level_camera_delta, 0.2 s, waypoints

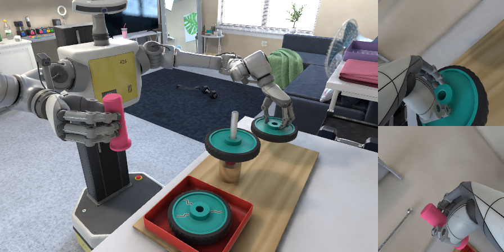R -142 224 448, 99 11 7, 7 0 -100, 26, tips 15 28 133, 26 70 135, 7 70 135, -11 70 131. L 323 459 865, 1 100 -1, -74 2 67, 44, tips 14 -21 134, 25 -80 135, 6 -82 135, -11 -75 132. Base. Camera 580, 0 48 88, 100 0 0

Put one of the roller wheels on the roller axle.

R500499500500500500485t500552473i496469486m499485493r500494498 L500442499500506500485t507447476i497534488m500520494r500501500 B500500500
